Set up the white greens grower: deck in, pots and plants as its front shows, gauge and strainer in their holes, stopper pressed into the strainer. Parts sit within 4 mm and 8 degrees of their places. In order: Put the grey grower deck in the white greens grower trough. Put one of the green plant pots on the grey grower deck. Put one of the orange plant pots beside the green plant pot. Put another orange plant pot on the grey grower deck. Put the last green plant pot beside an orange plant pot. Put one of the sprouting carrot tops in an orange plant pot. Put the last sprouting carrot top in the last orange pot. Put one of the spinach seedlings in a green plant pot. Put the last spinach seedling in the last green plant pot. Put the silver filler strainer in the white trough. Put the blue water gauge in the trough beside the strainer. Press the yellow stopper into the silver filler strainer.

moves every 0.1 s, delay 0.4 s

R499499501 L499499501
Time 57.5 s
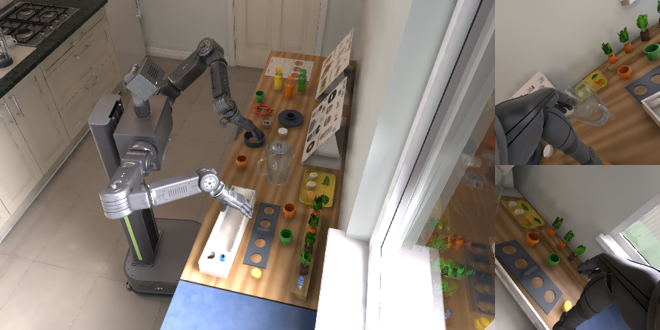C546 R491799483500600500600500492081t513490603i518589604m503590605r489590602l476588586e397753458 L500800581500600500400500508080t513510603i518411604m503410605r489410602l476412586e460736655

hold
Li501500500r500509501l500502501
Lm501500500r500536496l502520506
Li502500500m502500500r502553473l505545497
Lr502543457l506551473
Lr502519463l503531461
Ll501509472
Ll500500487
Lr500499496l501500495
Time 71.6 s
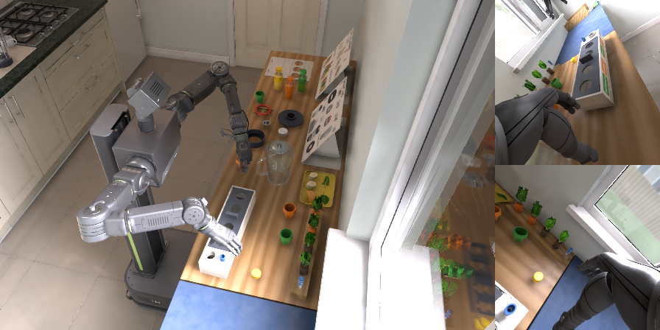C546 R482799446500600500597500476081t513490603i518589604m503590605r489590602l476588586e385753436 L495833580500600498468502595066t512500605i520422606m505422605r492466556l482467550e462775672

L511504575501478500500e439531514
L511504575501478501500
L510504574501478501500
L510504574501478501500
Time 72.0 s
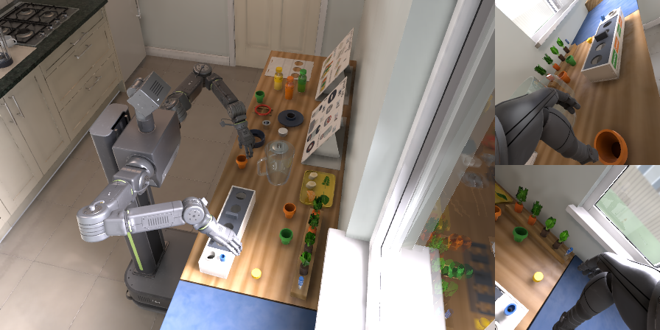C546 R482799446500600500597500476081t513490603i518589604m503590605r489590602l476588586e385753436 L498834604501600498446502584066t512500605i520422606m505422605r492466556l482467550e440786682

L511503574501477500500e465517499
L511503575501477500500e470515498
L510504575501477500500e478511497
L510504575501478500500e483507498
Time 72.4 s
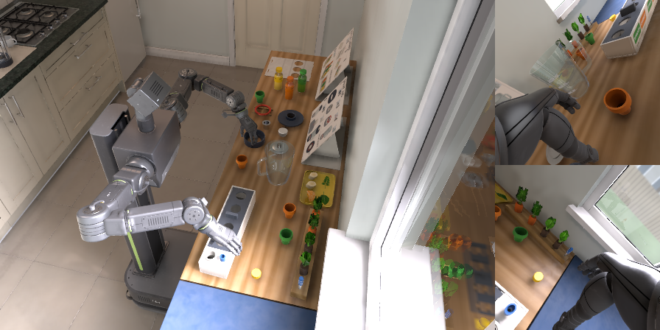C546 R482799446500600500597500476081t513490603i518589604m503590605r489590602l476588586e385753436 L502836627500600498427501568066t512500605i520422606m505422605r492466556l482467550e423794685

L510504574502478500500e487503499
L510503574502478500500e493503499
L511503574501479500500e498500500
L511503574501479500500e503500500
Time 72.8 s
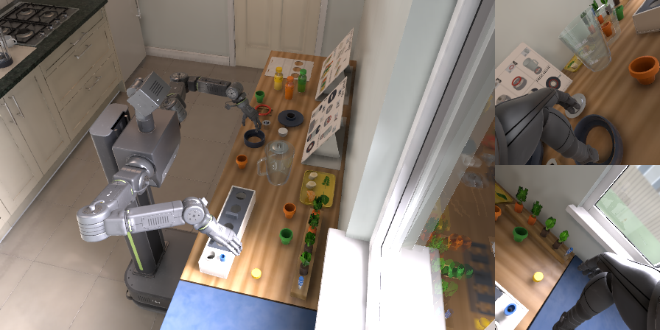C546 R482799446500600500597500476081t513490603i518589604m503590605r489590602l476588586e385753436 L506837651501600498412501548066t512500605i520422606m505422605r492466556l482467550e415798684

L511503574501479500500e508498501
L510503574501479500500e511497501
L510503574501480500500e515496501
L510503574501480500500e519494501
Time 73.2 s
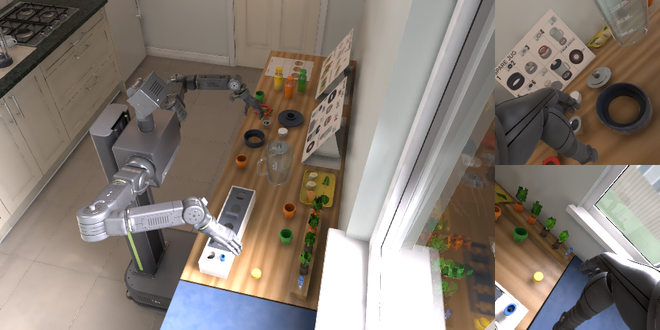C546 R482799446500600500597500476081t513490603i518589604m503590605r489590602l476588586e385753436 L509838675500600499404501526066t512500605i520422606m505422605r492466556l482467550e413798684

L510503574502480500500
L511503574502481500500
L511503572502482500500
L510503569501483500500
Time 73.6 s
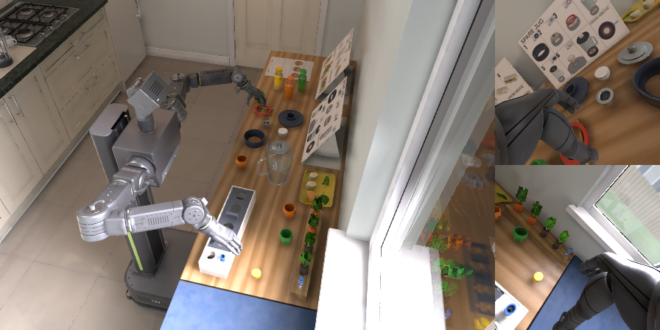C546 R482799446500600500597500476081t513490603i518589604m503590605r489590602l476588586e385753436 L513839698500600498400500504066t512500605i520422606m505422605r492466556l482467550e418797684

L508502562501485500500
L506500551502488500500
L504497536503491500500
L502496521
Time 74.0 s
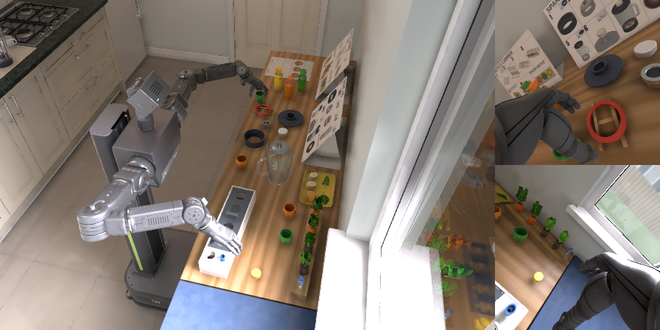C546 R482799446500600500597500476081t513490603i518589604m503590605r489590602l476588586e385753436 L516841721500600498401500484066t512500605i520422606m505422605r492466556l482467550e429792684

hold
hold
hold
hold
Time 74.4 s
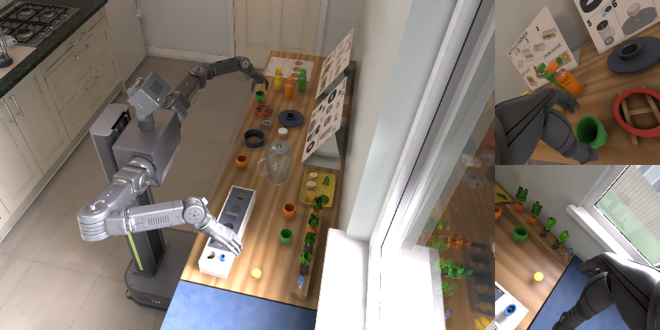C546 R482799446500600500597500476081t513490603i518589604m503590605r489590602l476588586e385753436 L518841735500600499404500473066t512500605i520422606m505422605r492466556l482467550e440787682

hold
L499499500
L499504500t500499500
L499513499t500496500i500501500m500503500r500500499l500500499
L500520498t500499500m500502500r499500500l501500500
L500524498t500499500i500500499
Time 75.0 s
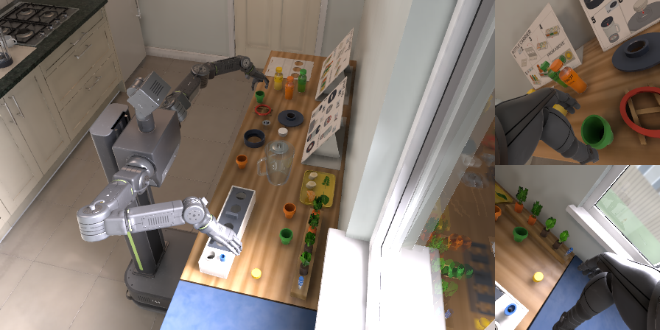C546 R482799446500600500597500476081t513490603i518589604m503590605r489590602l476588586e385753436 L518841736500600500404500472066t512500605i520422606m505422605r492466556l482467550e441786682

L500521498t500494500i500503500m500503500r500500499l500500499
L499514499t500496500i500503500m500505500r501500500l500500501
L499507499t500496500i500506500m500505500l500500501
L499503500500500499500t500497500m500505500r500500501
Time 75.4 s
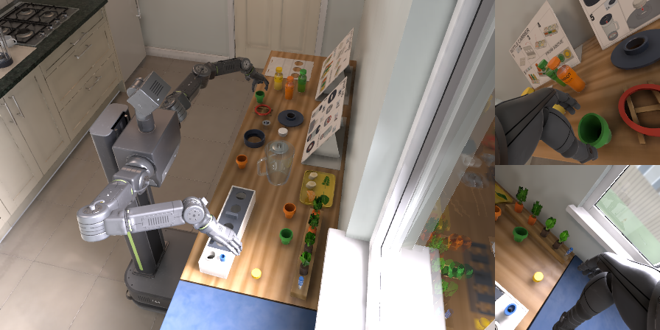C546 R482799446500600500597500476081t513490603i518589604m503590605r489590602l476588586e385753436 L519845735500600500404500473062t512498605i520423606m505424605r491466555l482467550e444786681

Lt500497500i500505500m500505500
Lt500496500i500505500m500505500l500500499
Lt500501500i500505500m500499500
Lt500498500i500501500m500501500
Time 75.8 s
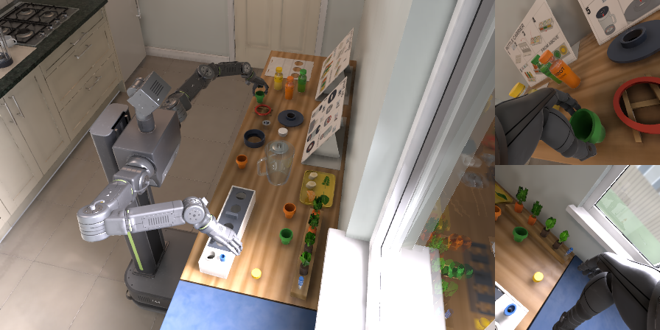C546 R482799446500600500597500476081t513490603i518589604m503590605r489590602l476588586e385753436 L519850735500600500404500472053t512494605i520427605m505429605r492466555l482467551e446786681

Lt501492500i500502500m500504499r500500498l500500499
Lt501485499i500504500m500507499l501500498
Li499506500r500500497
L499499499t501486499i499507500m500508499l501500498
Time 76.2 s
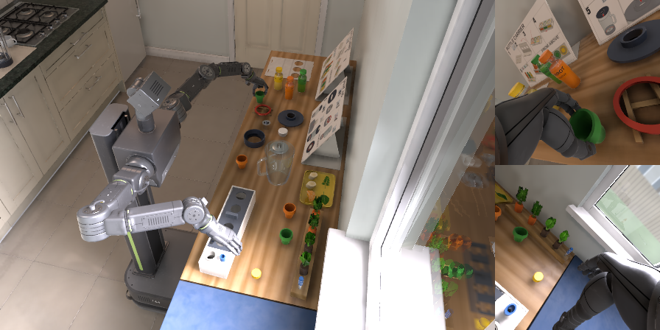C546 R482799446500600500597500476081t513490603i518589604m503590605r489590602l476588586e385753436 L519851735501600500404501472050t512494605i520431605m505430605r492466556l482467550e446786680

L499493499i499508499r500500498l501500498
L499482498t500486498r500500498l500500498
L499468495r500500498l500500498
L498453491500501500500
L495448480500504500500r500500498l500500498e466507509
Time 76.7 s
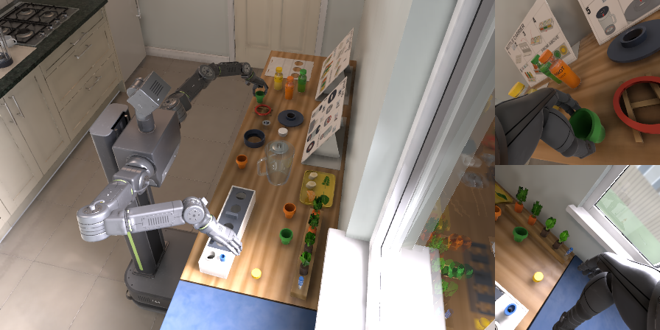C546 R482799446500600500597500476081t513490603i518589604m503590605r489590602l476588586e385753436 L519851735500600500404500472047t513491605i520431606m505432605r492466553l483467547e446786681

L492451464500507500500
L490458449501510500500
L489464438501512500500t501486499r500499498l500499499
L488469432501514500500
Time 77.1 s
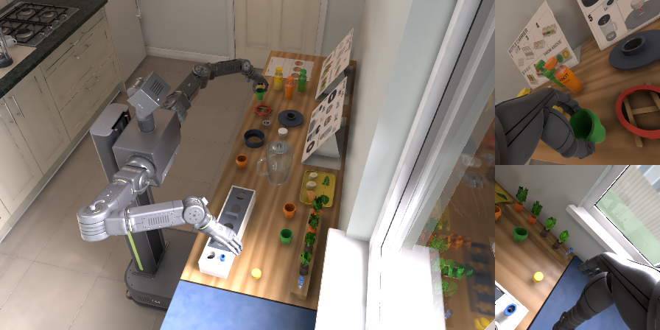C546 R482799446500600500597500476081t513490603i518589604m503590605r489590602l476588586e385753436 L519841733501600499404500473046t512491604i520432605m505432605r492467550l482467545e438787683

L488473429500514500500
L488476428499515501500e479508500
L489477427499515501500i500506500r499499499l500499499e485508499
L489479427499515501500e489503500
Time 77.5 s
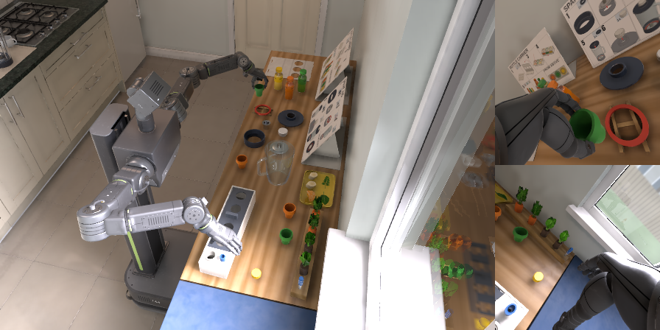C546 R482799446500600500597500476081t513490603i518589604m503590605r489590602l476588586e385753436 L517827717501600500401501484046t512491604i520432605m505432605r492466548l482467544e425791685

L489481426499515501500e490495501
L488485425499515501500e494493501
L488488424499516501500e498493501
L488492424499516501500e504497500
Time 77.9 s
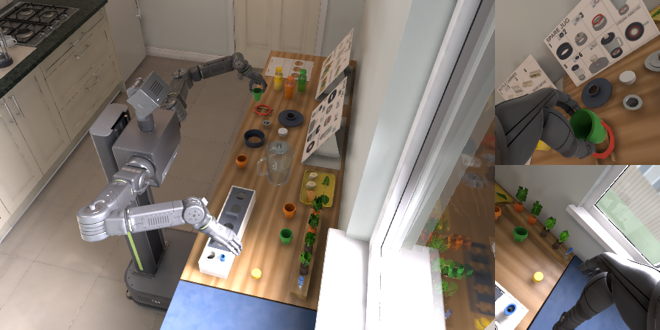C546 R482799446500600500597500476081t513490603i518589604m503590605r489590602l476588586e385752436 L514819695501600501400501499046t512491605i520432605m505432605r492465547l482466543e418793685

L488496424499515501500
L489498423499515501500
L489500423498515501500
L488501423498515501500
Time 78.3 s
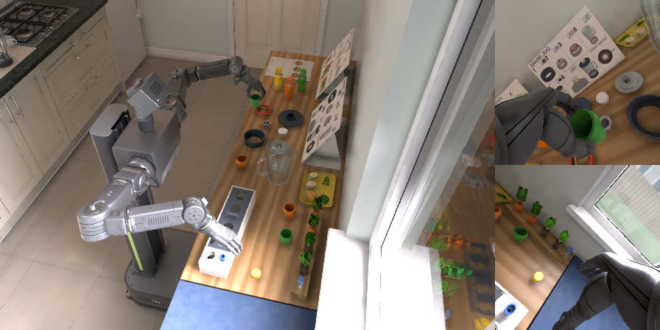C546 R482799446500600500597500476081t513490603i518589604m503590605r489590602l476588586e385753436 L511813671501600501401501515046t512491605i520432606m505432605r491465547l482465542e417791685

L488501423498515501500
L487502423499516501500
L487502423499516501500
L487503423499515501500
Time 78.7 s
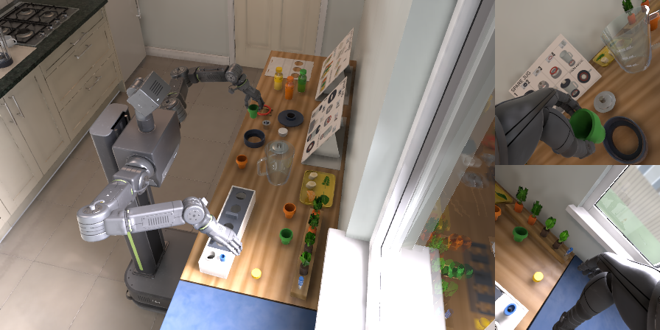C546 R482799446500600500597500476081t513490603i518589604m503590605r489590602l476588586e385753436 L508812647501600501405501530046t512491605i520432606m505432605r491465547l482465542e422789685

L488505423499515501500
L488507424499515501500
L487510424499515501500
L487512424499515501500e561481472
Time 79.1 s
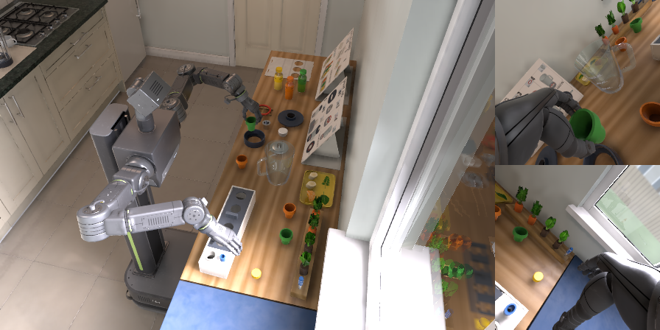C546 R482799446500600500597500476081t513490603i518589604m503590605r489590602l476588586e385753436 L504812620502600501412501547046t512491605i520432606m505432605r491465547l482465542e433784684

L487515425499515502500
L487517426499515501500
L487520427500515501500
L487521426499515501500
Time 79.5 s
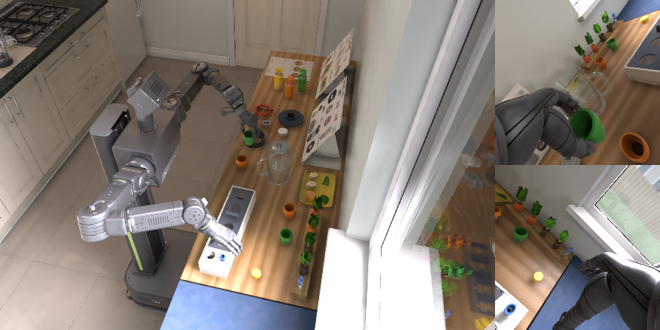C546 R482799446500600500597500476081t513490603i518589604m503590605r489590602l476588586e385753436 L502814599502600501419501559046t512491605i520432606m505432605r491465547l482465542e452779678

L487522427499515501500e555494439
L487522428499515501500
L487522430500514501500
L487520438500513501500t502486498i499507499r500499500
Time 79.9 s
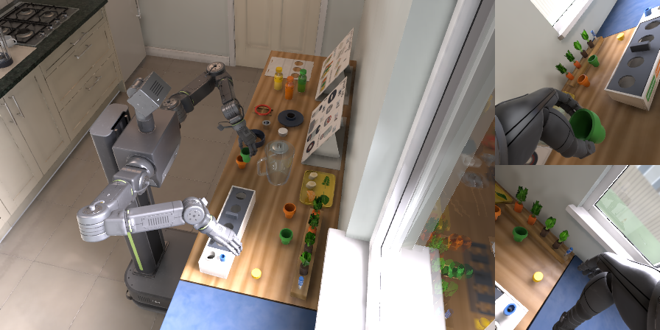C546 R482799446500600500597500476081t513490603i518589604m503590605r489590602l476588586e385753436 L499819575502600501429501571046t512491605i520432606m505432605r491465547l482465542e472774664

L489517450500510501500
L492512467499507501500
L494507482
hold
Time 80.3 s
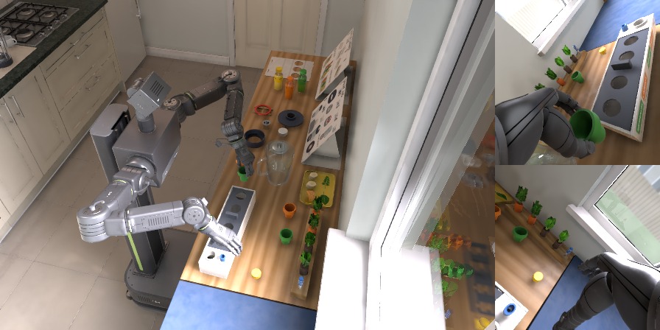C546 R482799446500600500597500476081t513490603i518589604m503590605r489590602l476588586e385753436 L496825552501600500441500581046t512491605i520432606m505432605r491465547l482465542e487774644

hold
hold
hold
hold
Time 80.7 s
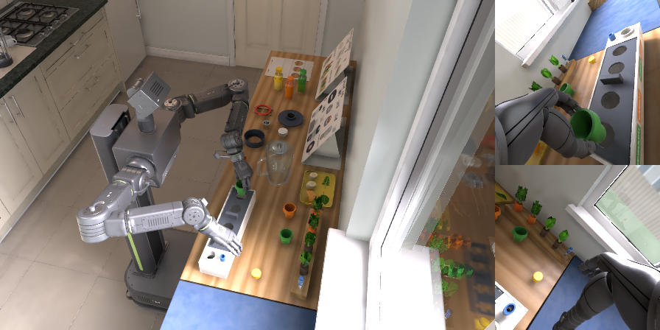C546 R482799446500600500597500476081t513490603i518589604m503590605r489590602l476588586e385753436 L494829541501600500447500585046t513491604i520432605m505432605r491464547l482465542e491775635

hold
L499501502
hold
Lt500486499
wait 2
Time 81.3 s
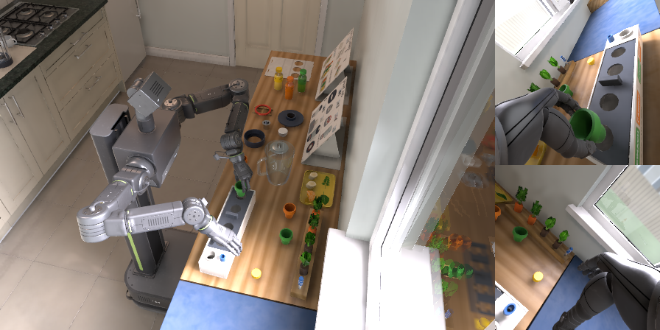C546 R482799446500600500597500476081t513490603i518589604m503590605r489590602l476588586e385753436 L494829540500600500448500585046t513491604i520432605m505432605r491464547l482465542e491776635

L499507502500500499500
L498515503500500498500
L498522504e501511500
L498525503e501513499
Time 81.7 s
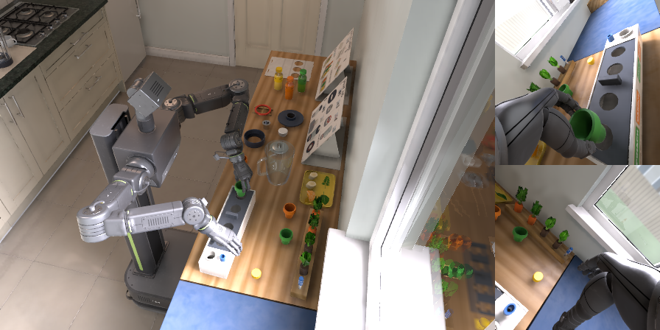C546 R482799446500600500597500476081t513490603i518589604m503590605r489590602l476588586e385753436 L494829540500600500448500585046t513491604i520432605m505432605r491464547l482465542e491776635

L498524502e502514499
L499521501e502514499
L499517501e501510499
L499514501t500489499i499505500m500505499
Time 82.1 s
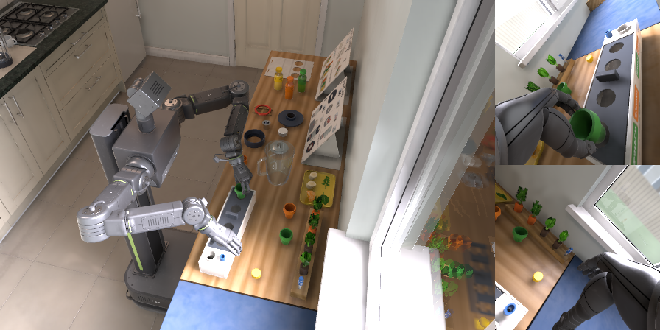C546 R482799446500600500597500476081t513490603i518589604m503590605r489590602l476588586e385753436 L494835541502600500448501585046t513491604i520432605m505432605r491464547l482465542e491779635

L499509501t500496500i500502500m500502500
L499506501t500501500i500499500m500499500
Lt500501500i500499500m500499500
Lt500501500i500498500m500498500
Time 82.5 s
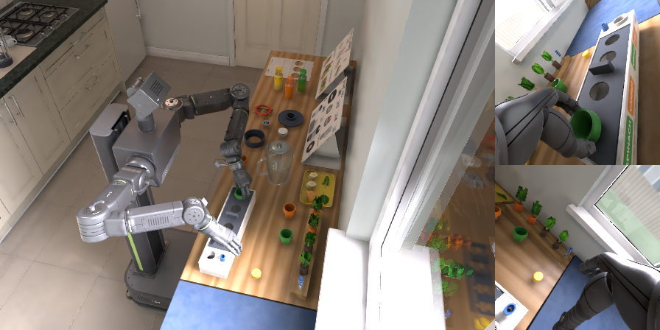C546 R482799446500600500597500476081t513490603i518589604m503590605r489590602l476588586e385753436 L494842541502600500448501585047t513491604i520432605m505432605r491464547l482465542e491783635

Lt500502500i500498500m500498500
Lt500505500i500495500m500493500r500501501l500500501
Lt500506500i500494500r500502503l500501503
Lt500503500r500501505l501502505
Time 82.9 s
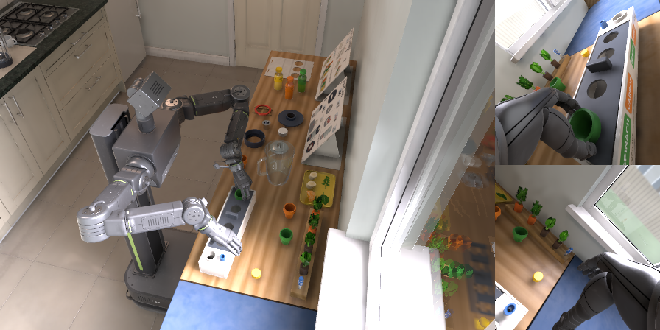C546 R482799446500600500597500476081t513490603i518589604m503590605r489590602l476588586e385753436 L494843541502600500448501585051t513494604i520429605m505430606r491464547l482465542e491784635

L500498502l500501503
L499490502r500500502
L499480503t500501500i500498500m500498500r500500502l500500501
L500467511
L501457522i500499500r500500502l501500501
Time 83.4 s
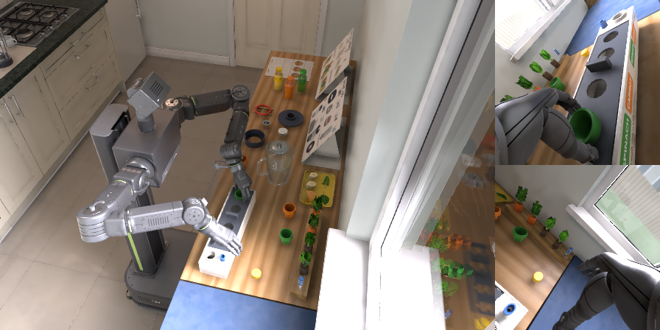C546 R482799446500600500597500476081t513490603i518589604m503590605r489590602l476588586e385753436 L494843541502600500448501585062t513499605i520424605m505424606r491466551l482467546e491784635

L503453535r500500502l501500501e480471541
L504454546l500500501
L506458553l500500501
L506463558l500500501
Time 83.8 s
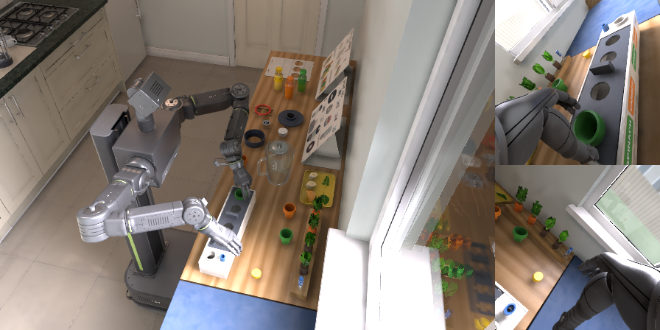C546 R482799446500600500597500476081t513490603i518589604m503590605r489590602l476588586e385753436 L494835544502600500448501585065t513500604i520422605m505422606r491466553l482467548e490779638

L507471562
L507478565
L507487567500501500500l501500501
L508495568
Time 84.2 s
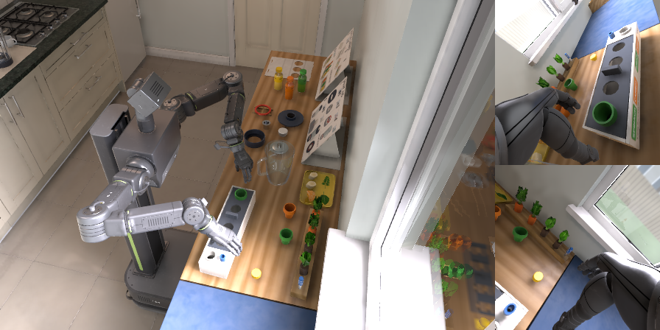C546 R482799446500600500597500476081t513490603i518589604m503590605r489590602l476588586e385753436 L496822557502600499448502585065t513500604i520422605m505422606r492466555l482467549e479772655

L508504568
L508511567
L508519566
L507525563
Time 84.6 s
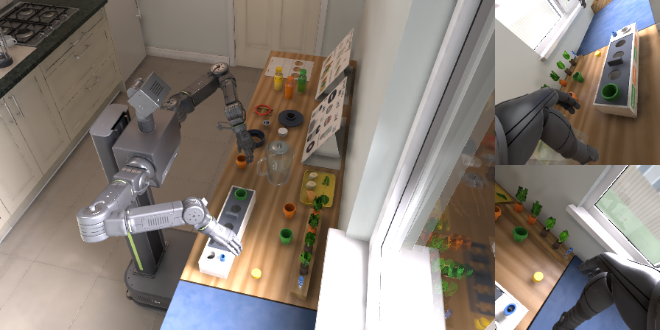C546 R482799446500600500597500476081t513490603i518589604m503590605r489590602l476588586e385753436 L498816578502600499448502585065t513500604i520422605m505422606r492466555l482467550e462776672

L507530559
L506532554
L504528544
L503522533
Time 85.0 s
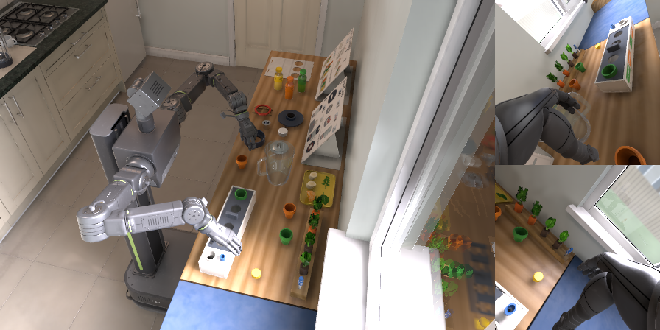C546 R482799446500600500597500476081t513490603i518589604m503590605r489590602l476588586e385753436 L501819599502600499448502586065t513500604i520422605m505422606r492466555l482467550e444782681

L501513520e490505501
Le495505500
hold
hold
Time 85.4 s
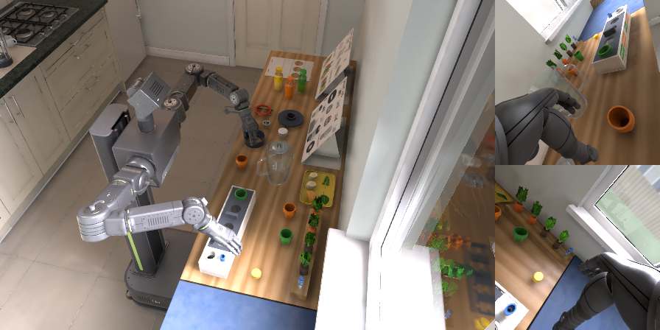C546 R482799446500600500597500476081t513490603i518589604m503590605r489590602l476588586e385753436 L503829616502600499448502586065t513500604i520422605m505422606r492466555l482467550e433785684

L499500500
hold
hold
hold
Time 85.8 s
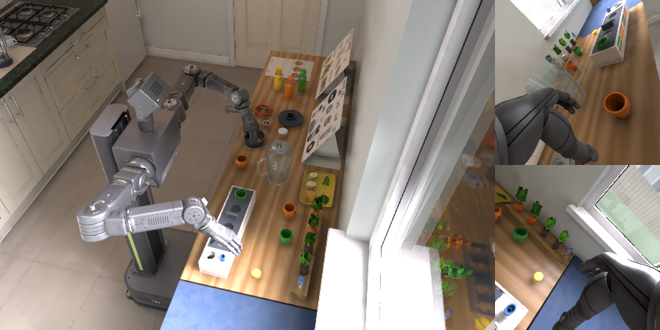C546 R482799446500600500597500476081t513490603i518589604m503590605r489590602l476588586e385753436 L503831619502600499448502586065t513500604i520422605m505422606r492466555l482467550e432786684

hold
L499499499
hold
L499499499
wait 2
B500497500
B500489500
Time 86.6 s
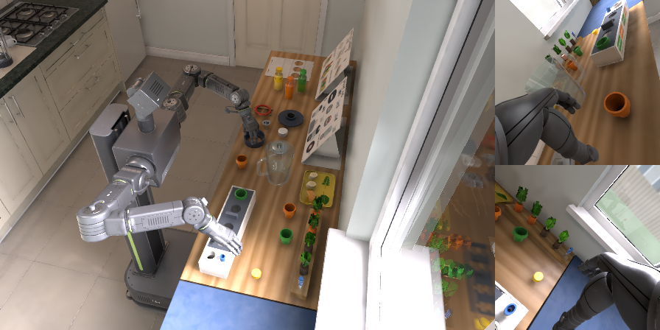C546 R482799446500600500597500476081t513490603i518589604m503590605r489590602l476588586e385753436 L503831619502600499448502586065t513500604i520422605m505422606r492466555l482467550e432786684

B500476500
B499462500
B499451499
B499443499
B500438499
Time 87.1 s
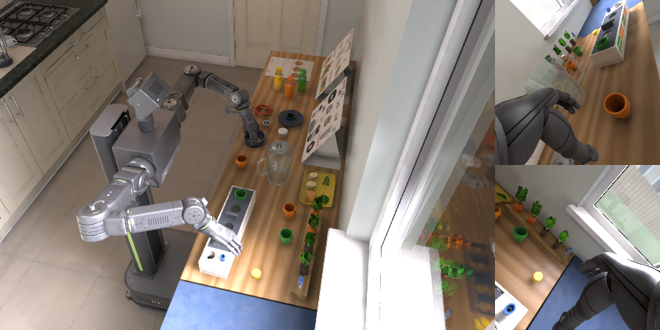C546 R482799445500600500597500476081t513490603i518589604m503590605r489590602l476588586e384753431 L503832617502600499448502586065t513500604i520422605m505422606r492466555l482467550e431786680

B500436500
B499439500
B499444500
B499453499
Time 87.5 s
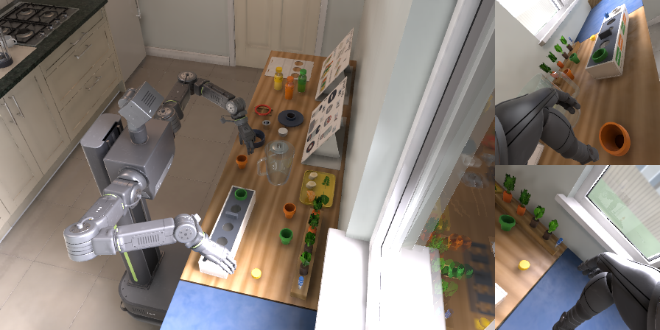C546 R476799422500600500597500476081t513490603i518589604m503590605r489590602l476588586e378753409 L497831595502600499449502586065t513500604i520422605m505422606r492466555l482467550e426786658

B500464499
B500477500
B500490500
hold
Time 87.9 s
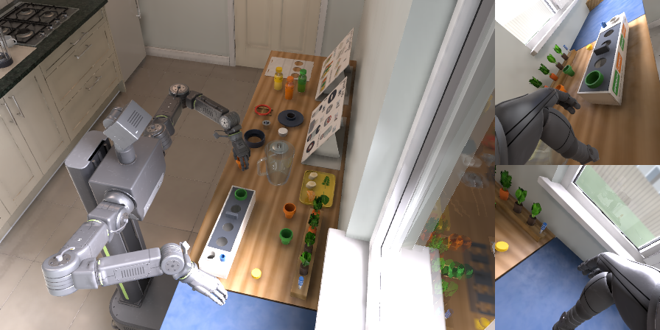C546 R469799398500600500597500476081t513490603i518589604m503590605r489590602l476588586e372753386 L491831571502600500449502586065t513500604i520422605m505422606r492466555l482467550e420786635

hold
hold
hold
hold
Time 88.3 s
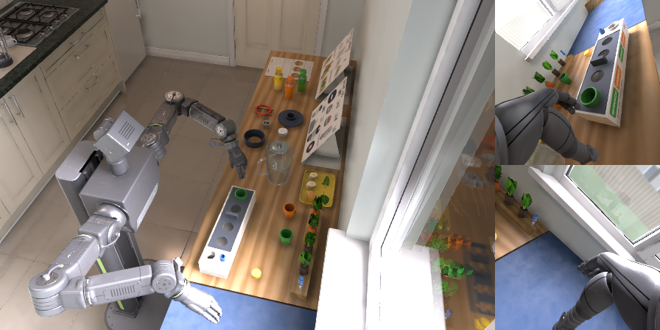C546 R467799390500600500597500476081t513490603i518589604m503590605r489590602l476588586e371752381 L489831562502600500449501586065t513500604i520422605m505422606r492466555l482467550e418786629

L500501509
L502505521
L504508538
L505511550501500501500
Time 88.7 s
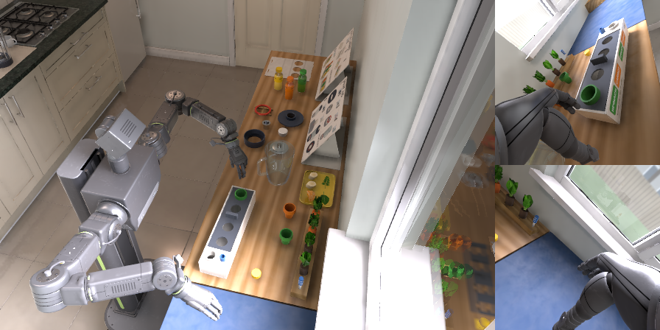C546 R467799391500600500597500476081t513490603i518589604m503590605r489590602l476588586e371753381 L489831563502600499449502586065t513500604i520422605m505422606r492466555l482467550e419786629

L506513558
L507514562
L507514562e489504501
L507513559501499501500e495505500
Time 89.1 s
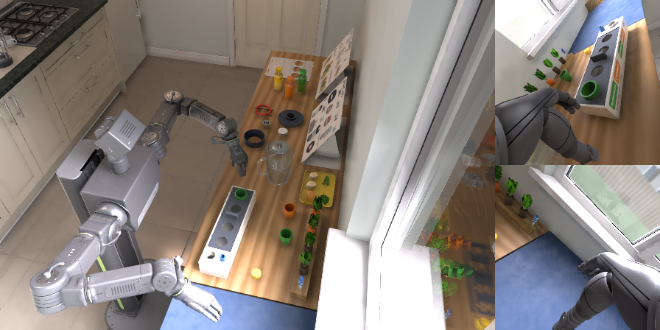C546 R467799390500600500597500476081t513490603i518589604m503590605r489590602l476588586e371753381 L490833571502600499449502586065t513500604i520422605m505422606r492466555l482467550e414787629

L505511548
L503507536
L501504521
L500501510
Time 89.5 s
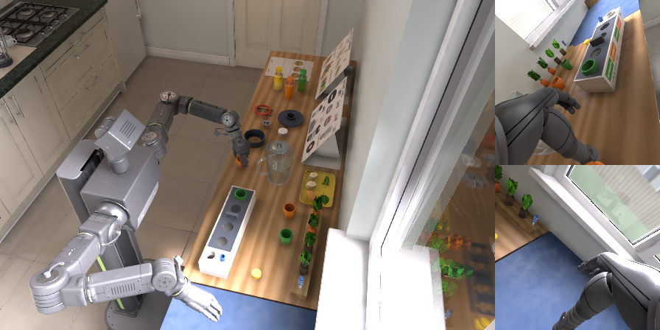C546 R467799390500600500597500476081t513490603i518589604m503590605r489590602l476588586e371753381 L492838590501600500449501586065t513500604i520422605m505422606r492466555l482467550e411788630

hold
hold
hold
L500506500t500497500i500502500m500502500
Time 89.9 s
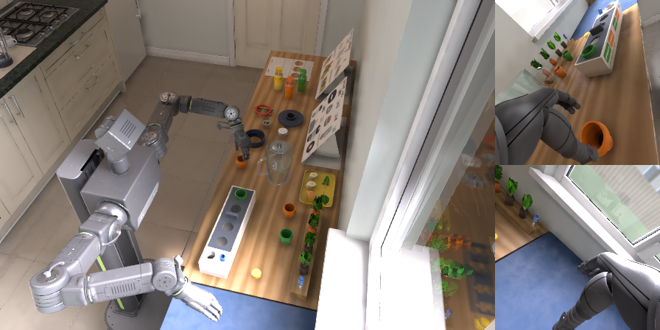C546 R467799391500600500597500476081t513490603i518589604m503590605r489590602l476588586e371753381 L493840602500600500448500586065t513500604i520422605m505422606r492466555l482467550e411789630

L500512500t500496500i500501500
L500519501t500491500i500504500m500504499r500500499l500500499
L500521501t500499500i500501500m500501500r500501500l500501500
L500521501t500502500
L500517501t500498500i500502500m500503500r500500501l500500501
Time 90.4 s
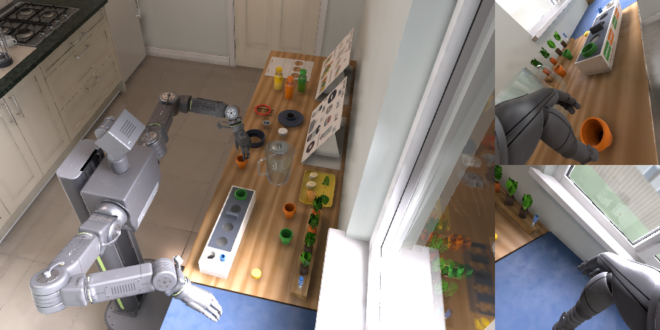C546 R467799390500600500597500476081t513490603i518589604m503590605r489590602l476588586e371753381 L494841602500600500448500585063t513498604i520423605m505423606r492466555l482467550e411788630

L499512501t500496500i500504500m500505500
L499507500i500504500m500505500
L499504500t500496500i500504500m500505500
Lt499500500i500505500m500505500
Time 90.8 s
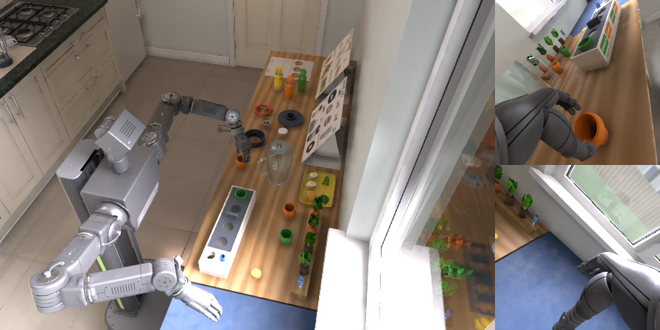C546 R467799391500600500597500476081t513490603i518589604m503590605r489590602l476588586e371753381 L494848602500600500448500585059t513496605i520424605m505424605r492467555l482468550e413788629

L499501500i500499500m500501500
Lt500494500i500501500m500502500r500500499l500500499
Lt501487499i499503500m500503499r500500497l500500498
Lt502484499i499506500m500506499l501500498
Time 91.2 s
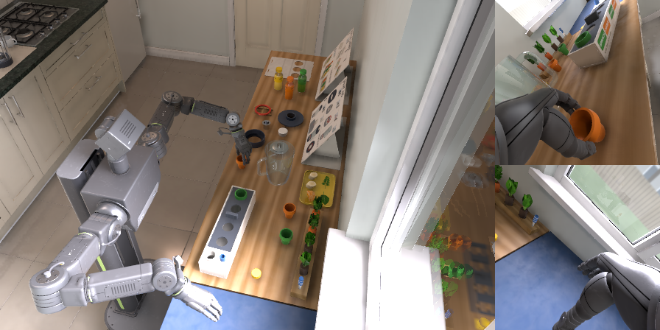C546 R467799390500600500597500476081t513490603i518589604m503590605r489590602l476588586e371753381 L494851603500600500448500585050t513492605i520429605m505430605r492466556l482467550e413788629

Lt501486499l501499498
Lt501486498i500508499m500508498r500500498l501499498
L499494500r500500498
L499484500m500508499r500500498l500500498
L499469498r500500498l500500498
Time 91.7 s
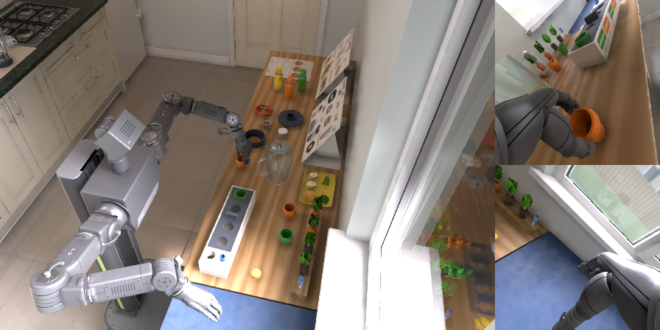C546 R467799391500600500597500476081t513490603i518589604m503590605r489590602l476588586e371753381 L494851603500600500448500585048t513490605i520429606m505430605r492466553l482467548e413788629

L498455495
L497449484r500500498l500500498e496502500
L496450469
L495457454
